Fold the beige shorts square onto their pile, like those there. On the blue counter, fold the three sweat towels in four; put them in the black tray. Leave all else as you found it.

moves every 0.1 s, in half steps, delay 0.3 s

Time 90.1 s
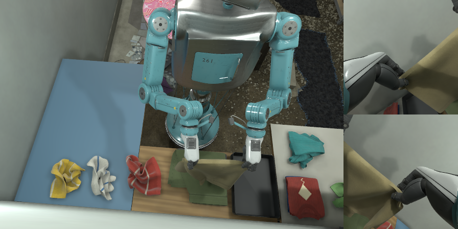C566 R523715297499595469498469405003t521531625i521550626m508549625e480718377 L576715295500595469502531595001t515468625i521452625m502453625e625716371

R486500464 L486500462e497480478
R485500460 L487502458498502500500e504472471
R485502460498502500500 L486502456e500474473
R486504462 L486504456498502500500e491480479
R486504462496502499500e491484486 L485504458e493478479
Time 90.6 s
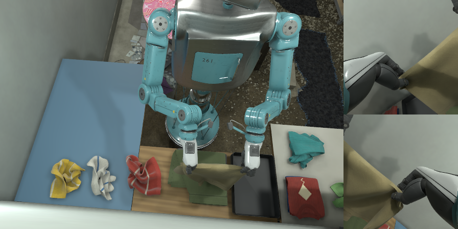C566 R520715289498595469497469405003t521531625i521550626m508549625e480715375 L573715287499595468503532595001t515468625i521452625m502453625e624712367

R488504462e488482484 L489506457498502500500e499474476
R489506459e488478480 L490504455496504501500e497476478
R493508459498502500500e496480482 L492508455e490482484
R493508459496502501500 L495510456
R496512460496502499500 L495512458496500501500
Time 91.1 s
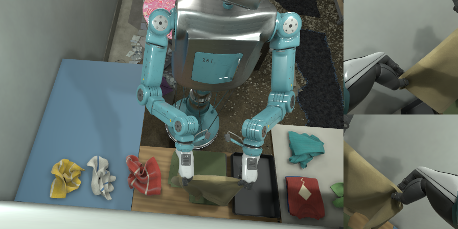C566 R517716280498594467495467406003t521531625i521550626m508549625e478711370 L570716276499594467505533594001t515468625i521452625m502453625e622706361

R498516460496500499500 L498514460
R498520462e501484485 L498520462496500501500
R498522464496500501500e493480485 L498524464496502501500
R496522472e496486491 L498522474496502499500
R498518482496500501500 L499516484
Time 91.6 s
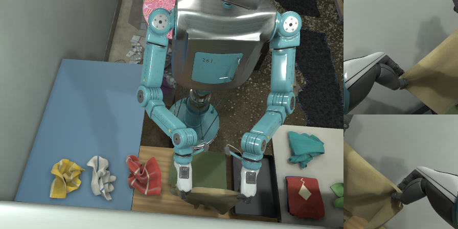C566 R516720269498594465494465407003t521531625i521550626m508549625e480707366 L568720265498594465505535593001t515468625i521452625m502453625e617702357

L499510494
hold
hold
hold
R500500500 L502498500
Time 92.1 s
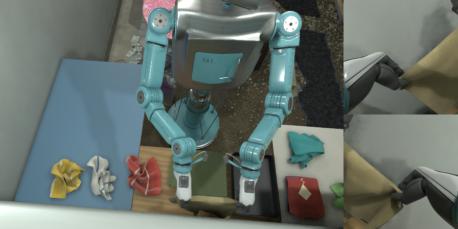C566 R515724263497593463494462407003t521531625i521550626m508549625e480705365 L568724259498593463506537593001t515468625i521452625m502453625e615701357

hold
hold
hold
R499506504500500498500 L501506504498498500500
R500514508 L500516508
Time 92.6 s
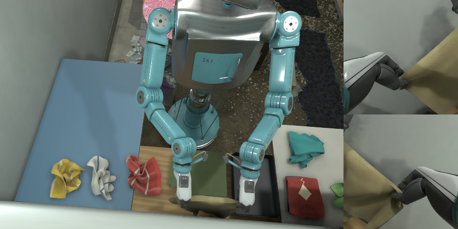C566 R515724263497593463494462408003t521531625i521550626m508549625e480705365 L568724259498593463506537593001t515468625i521452625m502453625e615701357

R499526515498500500500 L499526515496500501500
R500532520 L500530518496500501500
R503532524496500499500 L503534524496498501500
R501532524496500499500 L502532526496500501500
R502532526496500501500 L502532528496500501500
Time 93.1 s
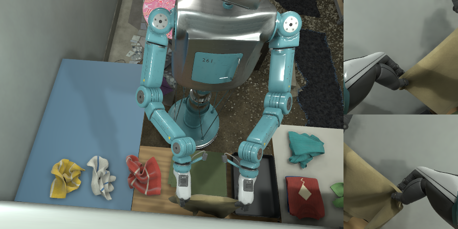C566 R515728266497592462494462408003t521531625i521550626m508549625e479709368 L568728261498592461506539592001t515468625i521452625m502453625e616705360

R502530528496500501500 L502530528496500499500
R502528530494500501500 L502530530496500499500
R500528531 L500528531496500501500
R503528532496500501500 L502528530496500501500
R502528530496498499500 L502528530
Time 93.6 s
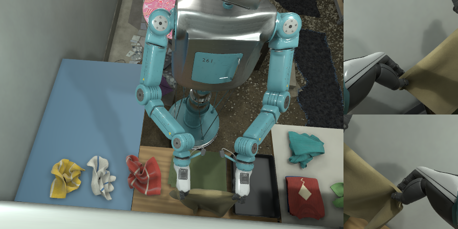C566 R516737272498591458494458409003t521531625i521550626m508549625e478716376 L568737268498591458505542590001t515468625i521452625m502453625e619712367

R502528530 L502530530496500501500e513518524
R500528531496500501500 L500528531
R502528530e492516528 L500528531496500501500
R502530530496500501500e492516528 L502530530496500499500
R502528530496500499500e494516530 L502530530496500499500
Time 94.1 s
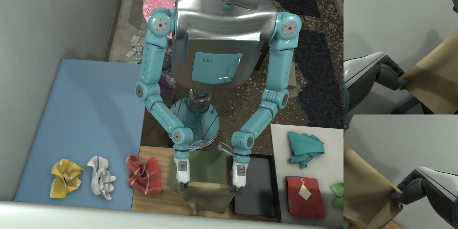C566 R516744280498589455495455411003t521531625i521550626m508549625e476721384 L569744276497589454505546589001t515468625i521452625m502453625e623718374

R502530530496500499500 L502530528496500501500
R500528531496500501500 L500530531496500501500
R500528531496500501500 L502530530
R502528530496500501500 L502528528496500501500
R502530528496500501500 L502528528496500501500
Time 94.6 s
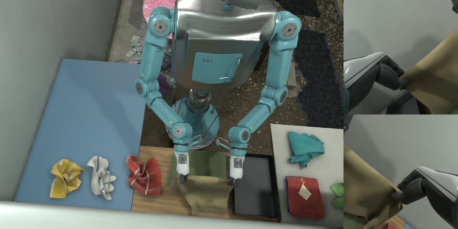C566 R517752288498588452494452413003t521531625i521550626m508549625e475725392 L569752284497587451505549587001t515468625i521452625m502453625e624723381

R502530528496500501500 L502530530496500499500
R502528528496500501500 L502528528496500499500
R501524524496500499500 L501524524496500501500
R500516518496500499500 L501518516496498501500
R500510510 L500510508
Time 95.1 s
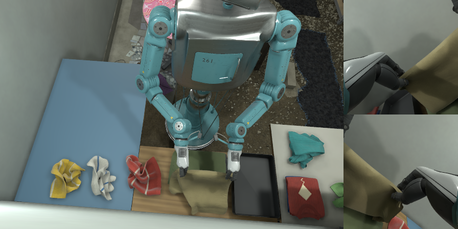C566 R517759296497586449495449414003t521531625i521550626m508549625e475729400 L570760291497586448505552585001t515468625i521452625m502453625e625727389

hold
hold
hold
hold
hold
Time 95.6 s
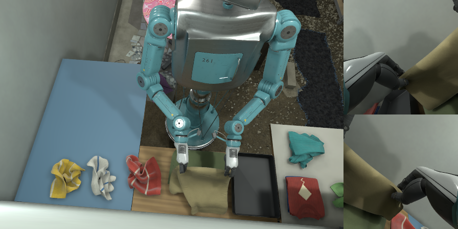C566 R517762299497585447495447415003t521531625i521550626m508549625e476730403 L570763294497585447504553584001t515468625i521452625m502453625e625728392

L500500502
R501504504 L501504506
R500510508498500500500 L502510510
R501518516 L503518516498502500500
R502522520496500501500 L502522520496502499500e507504515
R501524522e502504518 L503526522
R500524520496500501500e499504516 L503526522498500500500
R500526520 L503526522496500501500
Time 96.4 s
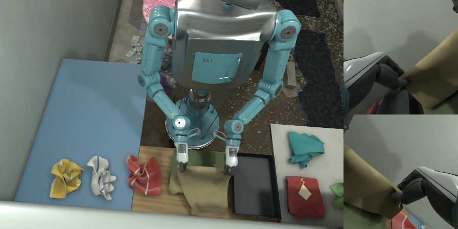C566 R518765301497584446495446416003t521531625i521550626m508549625e476731406 L570765297496584446505554584001t515468625i521452625m502453625e626729395

R501528522496500501500 L503526524
R501524522 L503524522496500501500
R501524522496500501500 L503524522
R501524522496500501500 L501524522498500498500
R501526522496502501500 L501526524498500498500
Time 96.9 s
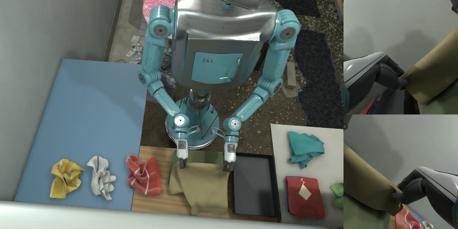C566 R518772307496583444495444418003t521531625i521550626m508549625e477732412 L571772303496582443505557582001t515468625i521452625m502453625e626731400

R501526522 L503526524496500501500
R501526524496500501500 L503524522496500501500
R503524522 L503524522
R501524522 L503524522498500498500
R501524524498500498500 L503526524496500499500
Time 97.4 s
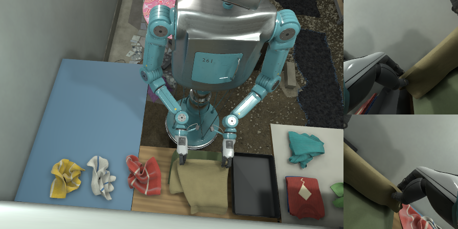C566 R518778312496581441495441419003t521531625i521550626m508549625e479733416 L571778309496581441505559581001t515468625i521452625m502453625e625732405

R501524524496500501500 L501526524496500501500
R501524524496500501500 L501524524496500501500
R501524524496500501500 L503524524496500501500
R501524524496500499500 L503524526
R501522524496500501500 L503522526498500500500
